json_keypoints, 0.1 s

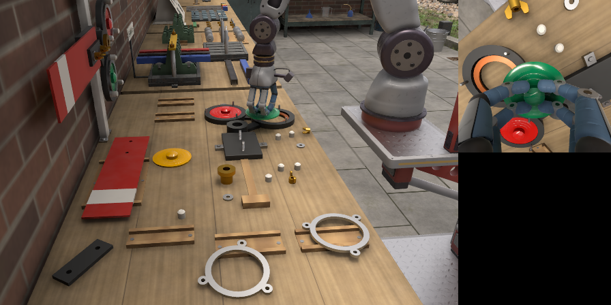R 632 -117 55, 0 0 -100, 50 86 0, 11, tips 18 -14 130, 18 12 131, -18 12 130, -18 -13 130. Base. Camera 833 1011 522, -8 -88 -47, -100 9 -1
{"arm": {"points": [631.6, -117.7, 175.4, 623.8, -130.6, 55.4, 639.3, -104.0, 55.4], "thumb": [18.0, -14.2, 130.0], "index": [18.4, 12.5, 130.5], "middle": [-18.4, 12.4, 130.3], "ring": [-18.4, -12.9, 130.3]}, "base": [0.0, 0.0, 0.000]}

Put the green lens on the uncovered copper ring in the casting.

{"arm": {"points": [602.4, -157.8, 170.1, 596.8, -166.7, 50.2, 606.9, -149.4, 50.1], "thumb": [18.0, -9.3, 126.9], "index": [18.4, 1.9, 124.8], "middle": [-18.4, 2.6, 124.8], "ring": [-18.4, -3.0, 124.5]}, "base": [0.3, 0.1, 0.000]}
